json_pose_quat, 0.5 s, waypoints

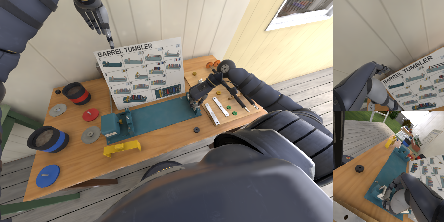R 360 -320 884, -1 2 -100, 12 99 1, 13, tips 15 27 124, 15 65 125, 7 45 63, -10 43 56, -22 41 51. L 610 -28 1179, 0 0 -100, -100 0 0, 96, tips 15 12 123, 21 -106 124, 4 -106 125, -13 -107 122, -28 -104 102. Base. Camera 112 -30 1386, 47 -22 -85, -43 -90 0
{"right": {"position": [0.360, -0.320, 0.884], "rotation": [0.006, -0.058, -0.998, -0.008], "gripper": 0.013, "thumb": [0.015, 0.027, 0.124], "index": [0.015, 0.065, 0.125], "middle": [0.007, 0.045, 0.063], "ring": [-0.010, 0.043, 0.056], "little": [-0.022, 0.041, 0.051]}, "left": {"position": [0.610, -0.028, 1.179], "rotation": [0.000, 0.707, -0.707, 0.000], "gripper": 0.096, "thumb": [0.015, 0.012, 0.123], "index": [0.021, -0.106, 0.124], "middle": [0.004, -0.106, 0.125], "ring": [-0.013, -0.107, 0.122], "little": [-0.028, -0.104, 0.102]}, "base": [0.000, 0.000, 0.000]}

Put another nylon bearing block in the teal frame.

{"right": {"gripper": 0.027, "thumb": [0.016, 0.017, 0.124], "index": [0.016, 0.076, 0.125], "middle": [0.007, 0.043, 0.070], "ring": [-0.010, 0.042, 0.059], "little": [-0.022, 0.040, 0.054]}}
